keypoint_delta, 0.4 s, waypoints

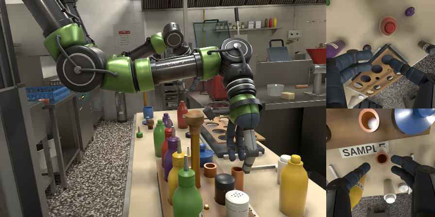R 166 244 485, 0 100 0, -4 0 100, 39, tips 0 -29 145, 12 28 146, -12 28 146. L 94 158 936, 1 100 0, 74 0 67, 28, tips 0 23 129, 12 -22 131, -12 -22 131. Base. Camera 1238, -1 23 97, 100 5 0

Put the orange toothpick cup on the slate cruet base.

R499502500501501497501501506t500500500i500500500m500500500 L438473586502500497496499504t500500500i500500500m500500500 B500500500
